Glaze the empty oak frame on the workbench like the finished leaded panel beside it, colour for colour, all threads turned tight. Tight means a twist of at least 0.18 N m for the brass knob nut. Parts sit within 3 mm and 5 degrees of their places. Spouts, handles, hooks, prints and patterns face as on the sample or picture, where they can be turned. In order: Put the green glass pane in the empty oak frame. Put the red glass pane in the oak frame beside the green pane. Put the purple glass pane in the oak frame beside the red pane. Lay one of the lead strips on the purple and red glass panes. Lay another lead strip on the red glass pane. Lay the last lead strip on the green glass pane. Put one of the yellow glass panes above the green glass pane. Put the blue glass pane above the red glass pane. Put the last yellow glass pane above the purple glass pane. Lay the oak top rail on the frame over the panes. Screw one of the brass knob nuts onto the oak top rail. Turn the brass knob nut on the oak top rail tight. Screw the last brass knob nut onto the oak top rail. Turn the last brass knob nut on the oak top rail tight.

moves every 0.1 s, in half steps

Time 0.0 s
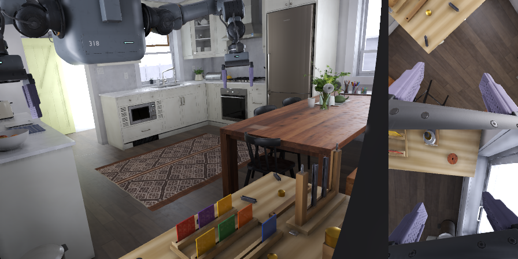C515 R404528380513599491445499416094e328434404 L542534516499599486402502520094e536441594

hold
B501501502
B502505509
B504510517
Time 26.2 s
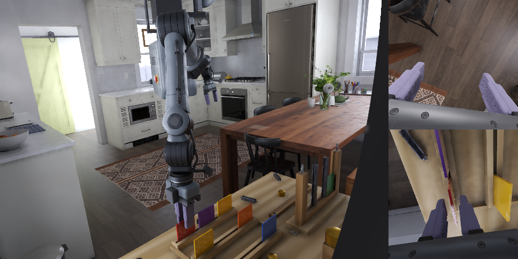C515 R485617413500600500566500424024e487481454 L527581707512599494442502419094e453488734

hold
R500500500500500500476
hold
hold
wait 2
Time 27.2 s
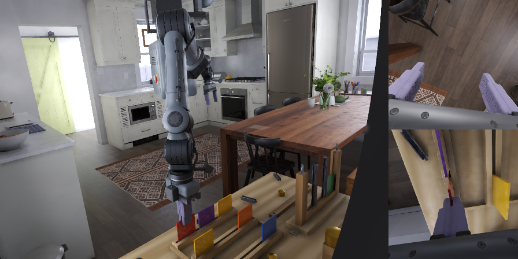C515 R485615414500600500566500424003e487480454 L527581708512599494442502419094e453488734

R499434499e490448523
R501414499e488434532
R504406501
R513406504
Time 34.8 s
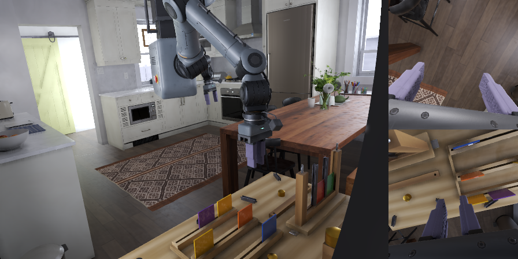C515 R539584433500600501415501447024e493461463 L527581707512599494442502419094e452488734

R427524488499570501500
R429528490500570503500e452520494
R431534490500572500500e452526494
R433540491500572500500e457526494
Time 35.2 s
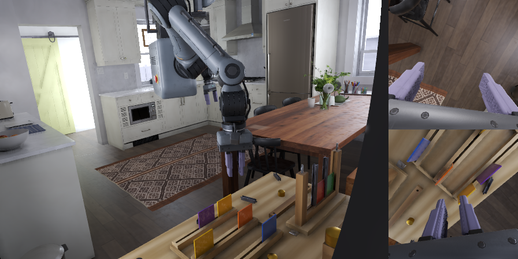C515 R523591430500600500400500499024e482465462 L527581707512599494442502419094e453488734

R436544491500570500500e460530494
R437548489500570500500
R437550492499570501500
R440548492499566501500
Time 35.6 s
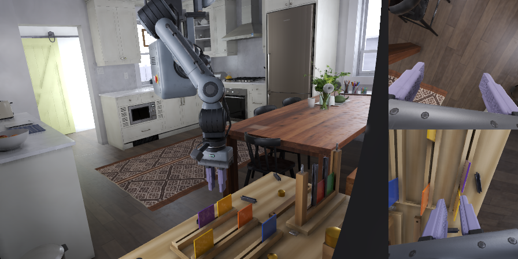C515 R509601428500600500414500551024e474472461 L527581707512599494442502419094e452488734

R453540493500556500500
R464528495500540500500
R479516497500524500500
hold
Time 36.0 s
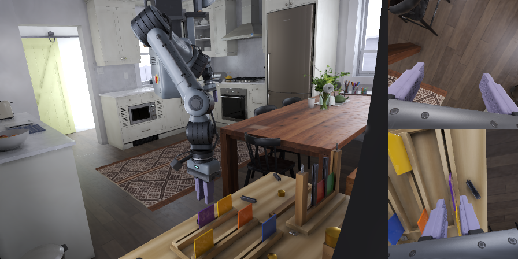C515 R500608427500600500434500575024e469477460 L527581707512599494442502419094e453488734

hold
hold
hold
R501514499
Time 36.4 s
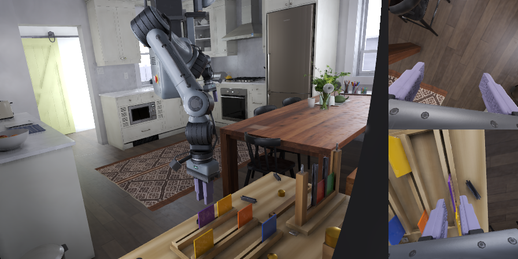C515 R500608427500600500435500576024e469477460 L527581707512599494442502419094e453488734

R501526499
R501532499
R501532499
R500528500
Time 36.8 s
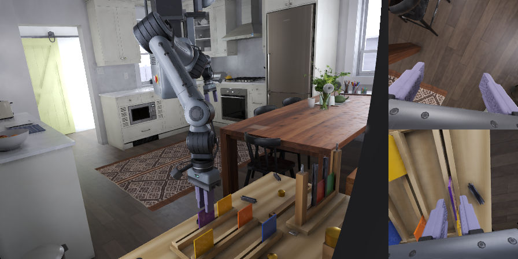C515 R501615427500600501435500576024e471482458 L527581707512599494442502419094e453488734

R500522500
R500512500
hold
R500500500
hold
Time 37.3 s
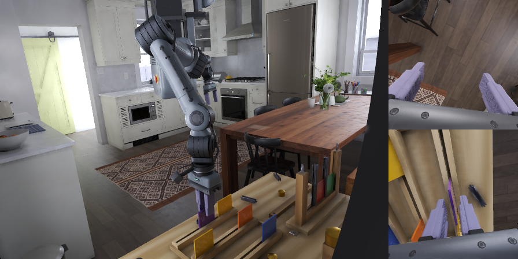C515 R501617427500600500435500576024e472484457 L527581707512599494442502419094e453488734

R500500500499500501476
hold
hold
hold
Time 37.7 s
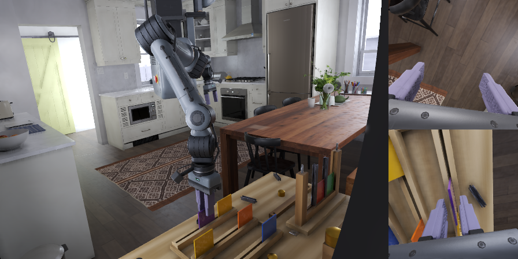C515 R501617427500600500435500576021e472484457 L527581707512599494442502419094e453488734

hold
hold
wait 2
R500498500
R500484500e489494506
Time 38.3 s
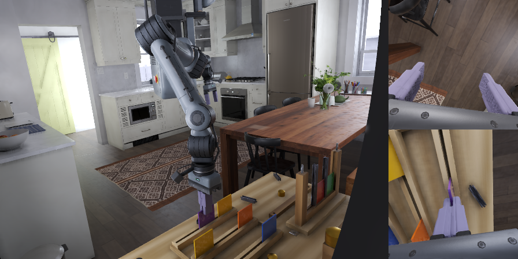C515 R501617427500600500435500576003e472484457 L527581707512599494442502419094e453488734

R503470500
R518460500
R540454501
R562448502
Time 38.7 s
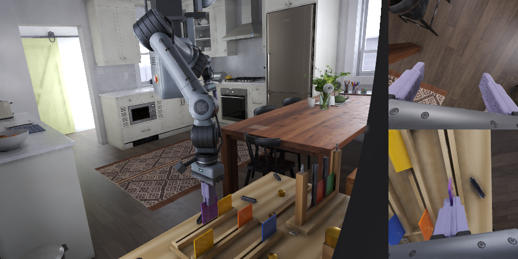C515 R505609427500600500435500576003e471479459 L527581707512599494442502419094e452488734

R574444502
R581444503
R584444503
R582444501501500499500
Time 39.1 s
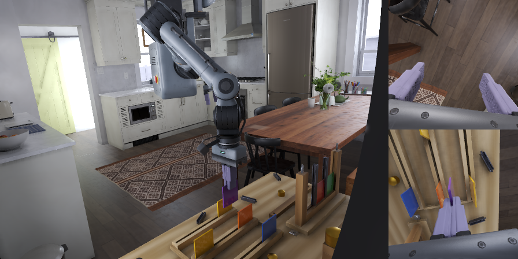C515 R522597428499600500435500576003e477475458 L527581707512599494442502419094e452488734

R582442501
R582442501
R584444503e536498492
R581444503e538504491
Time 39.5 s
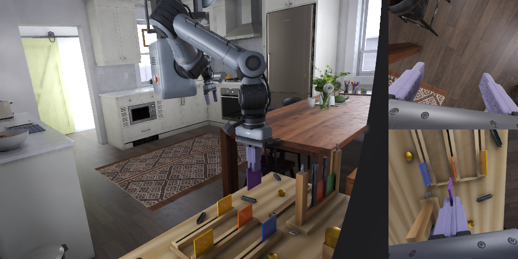C515 R540584428500600500435500576003e485473458 L527581707512599494442502419094e453488734

R581444503e544500493
R582444501
R584444503
R587456502
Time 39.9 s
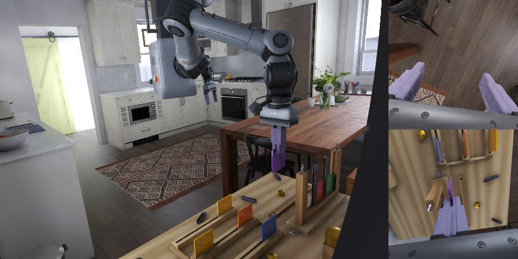C515 R559571428500600500435500576003e495473456 L527581707512599494442502419094e453488734

R591470501
R587488502
R575502503e570512503
R547516502e550508504
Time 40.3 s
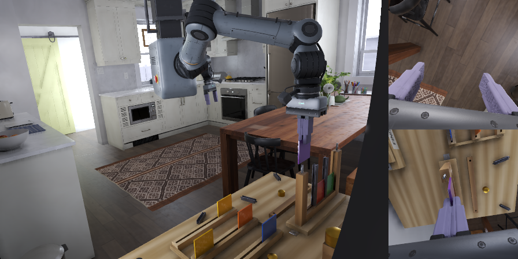C515 R577568429500600501435499576003e511476456 L527581707512599494442502419094e453488734

R523522499e524512500
R506516500
hold
hold
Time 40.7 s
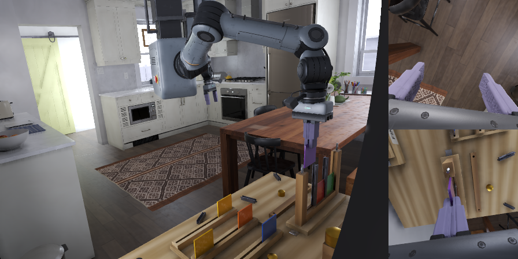C515 R580571429500600500435500576003e514478456 L527581707512599494442502419094e452488734

hold
R500508497
R500516497
R500522500
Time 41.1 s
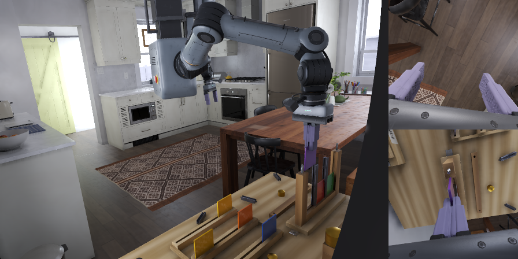C515 R580573429500600500435500576003e514479456 L527581707512599494442502419094e452488734

R499524501
R499536501
R500550500
R500560500
